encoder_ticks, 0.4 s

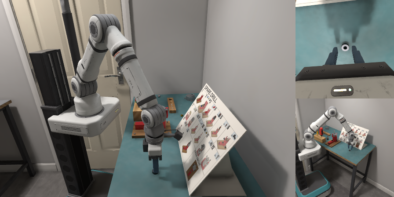R joints 30 40 106 1 35 -45, 516 -259 39, 0 1 -100, 25 -97 -1, 40. Torso joints 535. Camera 667 -790 564, -28 88 -39, 96 28 -5
2387,2505,3250,2055,2442,1537,40,535

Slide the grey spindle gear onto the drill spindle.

2388,2513,3252,2053,2428,1538,40,535
